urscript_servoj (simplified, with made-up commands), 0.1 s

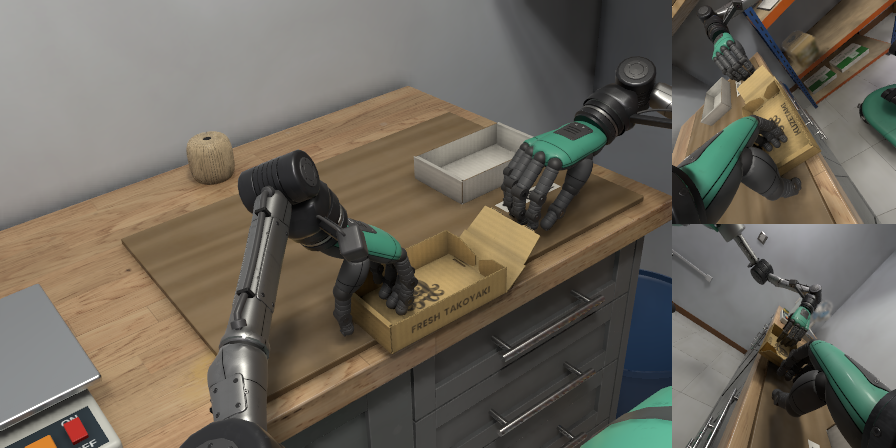R joints 56 45 -34 75 118 -85 -73, 535 -196 54, 0 45 -89, 1 89 45, 20, tips 15 29 124, 21 64 125, 4 64 125, -12 65 122, -28 67 109. L joints 76 30 -59 79 92 -83 -48, 544 68 31, 0 8 -100, 1 100 8, 58, tips 15 -11 124, 21 -84 125, 4 -83 125, -12 -83 121, -27 -86 109. Torso joints 239. Base. Camera -21 443 583, 73 -43 -53, -56 -83 -9
right: servoj([0.9832, 0.7873, -0.5921, 1.3005, 2.0569, -1.4904, -1.2709])
right: rq_move(201)
right: set_thumb([0.015, 0.029, 0.124])
right: set_index([0.021, 0.064, 0.125])
right: set_middle([0.004, 0.064, 0.125])
right: set_ring([-0.012, 0.065, 0.122])
right: set_little([-0.028, 0.067, 0.109])
left: servoj([1.3252, 0.5257, -1.0359, 1.3752, 1.6022, -1.4412, -0.8401])
left: rq_move(102)
left: set_thumb([0.015, -0.011, 0.124])
left: set_index([0.021, -0.084, 0.125])
left: set_middle([0.004, -0.083, 0.125])
left: set_ring([-0.012, -0.083, 0.121])
left: set_little([-0.027, -0.086, 0.109])
set_torso([0.239])
set_base([0.000, 0.000, 0.0000])

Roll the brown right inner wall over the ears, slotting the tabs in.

right: servoj([0.9844, 0.7528, -0.6089, 1.3314, 2.0476, -1.4441, -1.2336])
right: rq_move(216)
right: set_thumb([0.015, 0.032, 0.123])
right: set_index([0.021, 0.063, 0.125])
left: servoj([1.3243, 0.5201, -1.0508, 1.3650, 1.5879, -1.4460, -0.8425])
left: rq_move(98)
left: set_thumb([0.015, -0.011, 0.125])
left: set_index([0.021, -0.085, 0.126])
left: set_middle([0.004, -0.084, 0.126])
set_torso([0.238])
set_base([0.000, 0.000, 0.0002])
